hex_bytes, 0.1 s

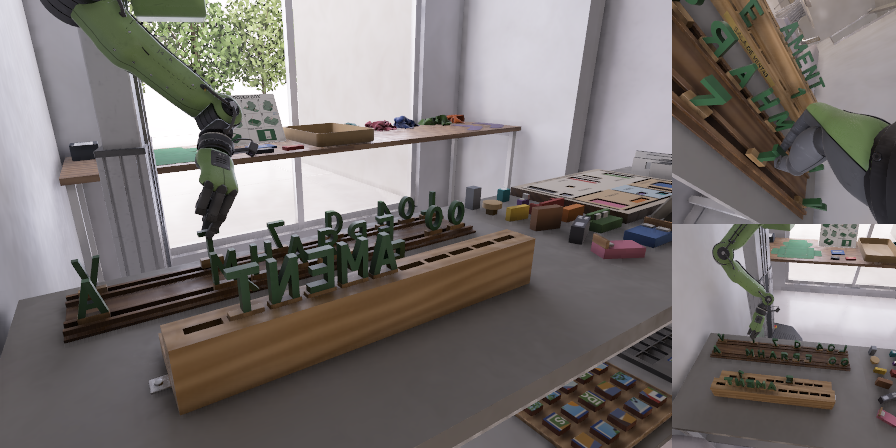R -230 238 690, -36 91 -22, 49 -2 -87, 1, tips 15 36 125, 16 60 125, 6 44 73, -10 40 65. Base. Camera 321, -1 32 95, 100 3 0

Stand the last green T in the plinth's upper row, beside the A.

7EF8457777B97D0801FF3800800800800800800800800800800800800800800800
